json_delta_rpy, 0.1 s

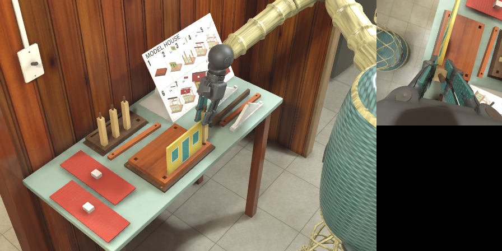R 639 -171 163, 10 35 -93, 96 -28 0, 19. Camera 168 1061 1302, 30 -68 -67, -92 -40 0

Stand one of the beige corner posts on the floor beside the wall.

{"arm": {"position": {"x": -0.5, "y": 0.9, "z": -1.9}, "grip": 0.00}}
